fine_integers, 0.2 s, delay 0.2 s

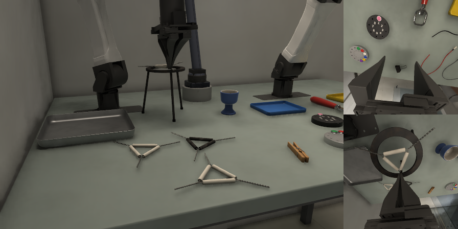R 184 -150 143, 10 2 -99, -2 100 1, 1. L 398 295 109, -6 0 -100, -1 100 1, 75. Camera 852 -345 223, -92 27 -29, 29 96 -1
18419,-14988,14317,-304,30402,232,106,39809,29523,10914,230,-30810,-73,7500

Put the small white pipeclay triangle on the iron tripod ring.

18504,-14870,14208,-301,30346,343,0,39807,29520,10913,228,-30809,-73,7500
